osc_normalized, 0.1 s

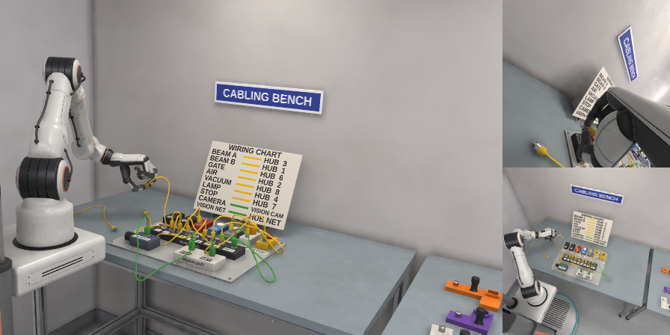R 662 155 125, 23 -43 -87, 77 -47 44, 0, tips 24 50 154, 26 80 156, 9 64 90, -14 61 80, -31 59 72. Base. Camera -796 -1127 671, 85 48 -22, 50 -87 6

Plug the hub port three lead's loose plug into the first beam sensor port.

[-0.001, -0.073, 0.022, -0.120, 0.059, 0.106, 1.00, 0.000, 0.000, 0.000, 0.000, 0.000, 0.000, 0.000, 0.000, 0.000, 0.000, 0.000, 0.000, 0.000, 0.000, 0.000, 0.000, 0.000, 0.000]
